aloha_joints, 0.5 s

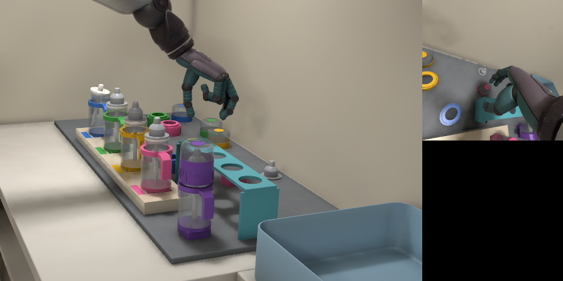R joints 15 34 14 81 -33 33 40, 685 -79 956, 2 1 -100, 92 -39 1, 50, tips 15 14 124, 24 79 125, 6 79 125, -10 41 65, -21 39 59. Torso joints 599. Base. Camera 102 -1340 1315, 41 87 -29, 91 -41 4
[0.266, 0.595, 0.246, 1.412, -0.576, 0.573, 0.697, 0.52, 0.015, 0.014, 0.124, 0.024, 0.079, 0.125, 0.006, 0.079, 0.125, -0.010, 0.041, 0.065, -0.021, 0.039, 0.059, 0.599, 0.000, 0.000, 0.000]

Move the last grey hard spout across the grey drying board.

[0.194, 1.010, 0.198, 0.861, -0.575, 0.718, 0.662, 0.52, 0.015, 0.014, 0.124, 0.024, 0.080, 0.125, 0.006, 0.079, 0.125, -0.010, 0.040, 0.066, -0.021, 0.039, 0.060, 0.599, 0.000, 0.000, 0.000]
